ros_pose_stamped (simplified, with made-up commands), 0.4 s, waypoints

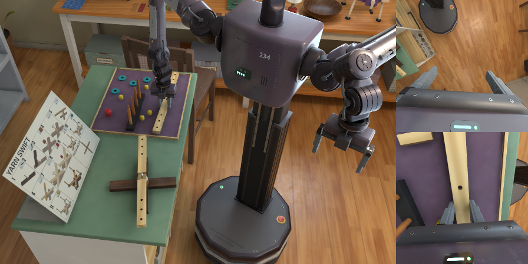R 52 -457 847, 0 0 -100, -41 91 0, 32. L 331 359 1291, 0 0 -100, 0 100 0, 110. Base. Camera 1098 418 2084, -58 -38 -72, -56 83 1
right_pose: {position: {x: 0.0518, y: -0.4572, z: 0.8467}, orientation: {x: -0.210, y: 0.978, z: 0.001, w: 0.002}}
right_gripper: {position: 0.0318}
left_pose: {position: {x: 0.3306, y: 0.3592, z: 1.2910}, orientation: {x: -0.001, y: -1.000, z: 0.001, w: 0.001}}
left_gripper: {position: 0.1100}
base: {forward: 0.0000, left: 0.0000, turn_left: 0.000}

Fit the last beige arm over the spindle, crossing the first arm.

right_pose: {position: {x: 0.1281, y: -0.4084, z: 0.9584}, orientation: {x: -0.389, y: 0.921, z: 0.002, w: 0.001}}
right_gripper: {position: 0.0000}
left_pose: {position: {x: 0.3305, y: 0.3596, z: 1.2910}, orientation: {x: -0.001, y: -1.000, z: 0.002, w: 0.001}}
base: {forward: 0.0001, left: 0.0001, turn_left: 0.000}
